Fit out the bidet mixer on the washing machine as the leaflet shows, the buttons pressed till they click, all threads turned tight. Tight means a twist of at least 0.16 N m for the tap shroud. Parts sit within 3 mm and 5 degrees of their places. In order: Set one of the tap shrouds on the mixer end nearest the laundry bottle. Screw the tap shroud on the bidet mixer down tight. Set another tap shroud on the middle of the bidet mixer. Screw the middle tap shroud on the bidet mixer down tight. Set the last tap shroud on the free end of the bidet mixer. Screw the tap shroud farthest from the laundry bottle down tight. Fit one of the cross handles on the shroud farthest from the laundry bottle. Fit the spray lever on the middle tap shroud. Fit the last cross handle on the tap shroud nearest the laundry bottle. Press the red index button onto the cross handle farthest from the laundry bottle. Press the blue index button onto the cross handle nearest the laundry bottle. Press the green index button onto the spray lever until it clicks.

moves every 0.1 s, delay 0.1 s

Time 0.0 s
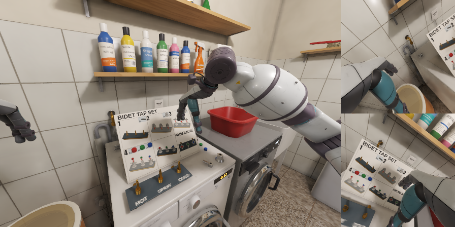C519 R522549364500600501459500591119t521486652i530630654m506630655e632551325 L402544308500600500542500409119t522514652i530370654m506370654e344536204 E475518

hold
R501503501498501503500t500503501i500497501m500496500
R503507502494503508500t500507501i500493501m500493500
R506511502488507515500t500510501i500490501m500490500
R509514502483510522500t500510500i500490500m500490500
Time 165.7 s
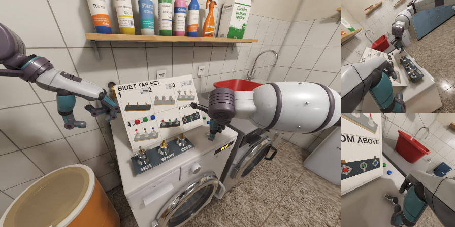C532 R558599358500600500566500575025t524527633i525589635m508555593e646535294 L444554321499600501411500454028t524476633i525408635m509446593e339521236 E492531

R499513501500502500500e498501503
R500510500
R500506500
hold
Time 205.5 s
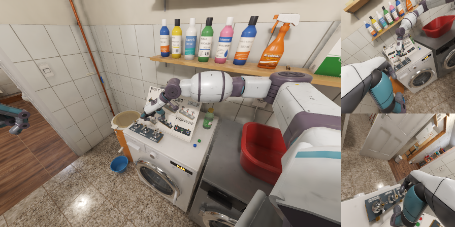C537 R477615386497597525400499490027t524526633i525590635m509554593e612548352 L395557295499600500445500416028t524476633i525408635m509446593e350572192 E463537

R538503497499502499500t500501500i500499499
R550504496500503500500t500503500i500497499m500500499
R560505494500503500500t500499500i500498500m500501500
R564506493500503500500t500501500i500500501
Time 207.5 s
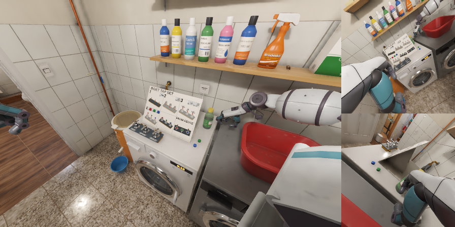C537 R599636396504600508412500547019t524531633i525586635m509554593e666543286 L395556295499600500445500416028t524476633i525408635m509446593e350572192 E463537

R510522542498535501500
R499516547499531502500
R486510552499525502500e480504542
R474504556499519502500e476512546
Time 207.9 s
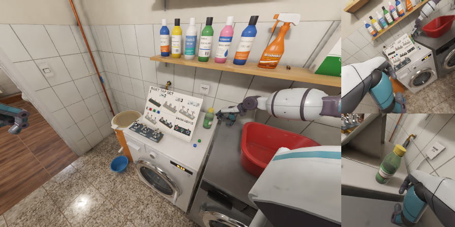C537 R603644414503600501443501582019t524531633i525586635m509554593e661540299 L395556295499600500445500416028t524476633i525408635m509446593e350572193 E463537

R463500556500514501500e473514547
R456497552501511501500e470513545
R450496544501507500500
R444494537
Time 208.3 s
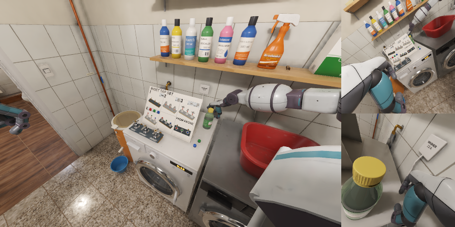C537 R587645437500600499461501592019t524531633i525586635m509554593e649546318 L395557295499600500445499416028t524476633i525408635m509446593e350572192 E463537

R439494529502494499500
R435498520502482500500
R438501512501473500500
R447504505501470500500
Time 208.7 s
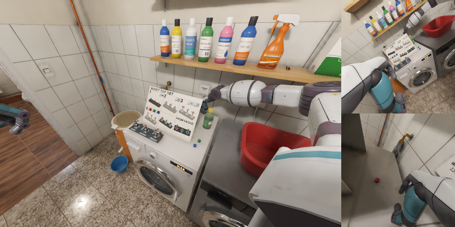C537 R562643448500600499447501585019t524531633i525586635m509554593e635551334 L395557295499600500445500416028t524476633i525408635m509446593e350572192 E463537

R453504500501469501500
R458505498500470501500
R463504499500474501500
R475507499500482501500
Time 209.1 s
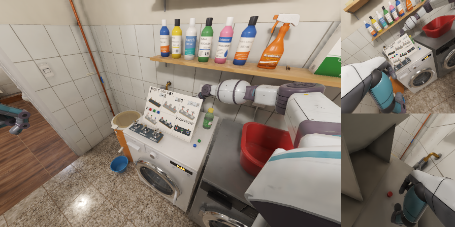C537 R543645449501600500416501554019t524531633i525586635m509554593e623556344 L395557295499600500445500416028t524476633i525408635m509446593e350572192 E463537

R487511499500490501500
R496510499
hold
hold
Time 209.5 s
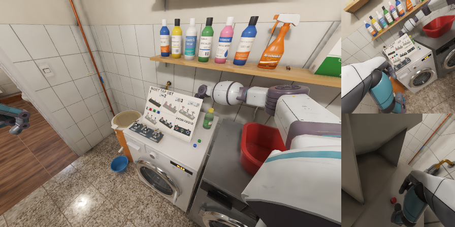C537 R538649448500600500409500542019t524531633i525586635m509554593e617560348 L395557295499600500445500416028t524476633i525408635m509446593e350572192 E463537

hold
R496507500
R493513500
R494517500
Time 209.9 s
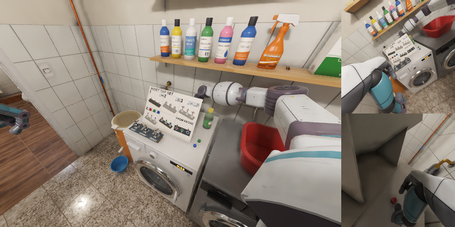C537 R537650448500600500409500542019t524531633i525586635m509554593e616560349 L395557295499600500445500416028t524476633i525408635m509446593e350572192 E463537

R497516500
R499513500500500500500
R500510500
R500505500
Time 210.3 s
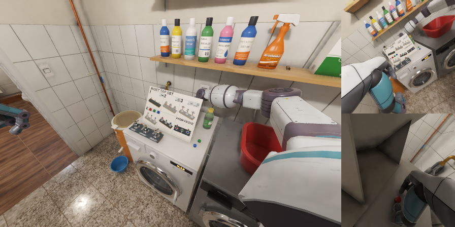C537 R536657448500600500409500542019t524531633i525586635m509554593e614563349 L395557295499600500445500416028t524476633i525408635m509446593e350572192 E463537

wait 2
Ri500500501
Rt500502500i500499501
Rt500505500i500496501
hold
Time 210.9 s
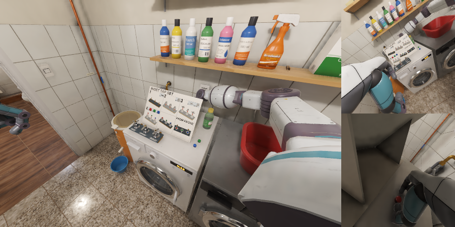C537 R535657448500600500409500542018t524532633i525585635m509554593e613564350 L395557295499600500445500416028t524476633i525408635m509446593e350572192 E463537

Ri501496501
Ri501496501
Rt500501500i501496501
Rt500502500i500495501
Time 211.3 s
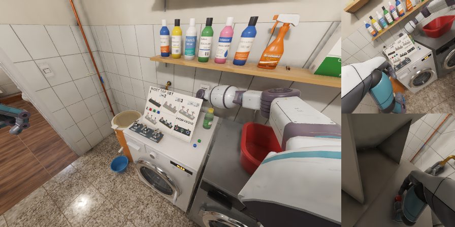C537 R535657448500600500409500542011t524536633i527580635m509554593e613564350 L395557295499600500445500416028t524476633i525408635m509446593e350572192 E463537

Rt500503500i500495500
Rt500503500i500495500
Rt500500499i500499499
Rt500505497i501495497m500500497
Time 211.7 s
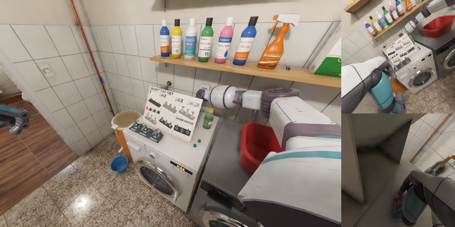C537 R535657448500600500409500542007t524538634i527575635m509554593e613564350 L395557295499600500445500416028t524476633i525408635m509446593e350572192 E463537

Rt501511495i502490495m500499496
R500500500t501512495i502489495m500499496
R500493500t502513495i502488495m500500496
R501485500t502511496i502490496m500500496
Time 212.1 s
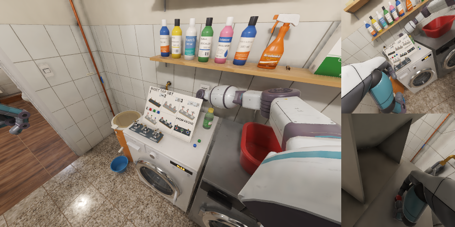C537 R536657448500600500409500542004t524539632i527574634m509554589e613564349 L395557295499600500445500416028t524476633i525408635m509446593e350572192 E463537

R506482500500504500500t501506498i501494498m500500496
R512485500500509500500t501505499i501495499m500500496
R521488501500515500500m500500496
R529489502500521500500t501506498i501494498m500500496
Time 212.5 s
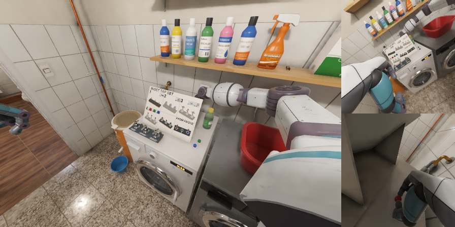C537 R539650448500600500414500550005t524539633i527574635m509554583e617561348 L395557295500600500445500416028t524476633i525408635m509446593e350572192 E463537

R537490502500526500500t501508497i501492496
R541491502500529500500t501509496i501491495m500501498
R546491500500531499500t502511495i502489494
R553491496500531499500t502513494i502488494m500502498
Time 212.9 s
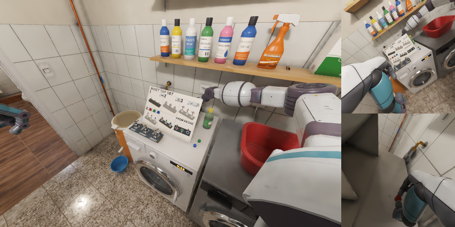C537 R555646449500600500440500580005t524539633i527574635m509555580e628555340 L395557295500600500445500416028t524476633i525408635m509446593e350572192 E463537

R558494489500527500500t502512495
R559498479500517500500t502513495i503487494
R556502471500508500500
R551502464500501500500i502488495e532485463
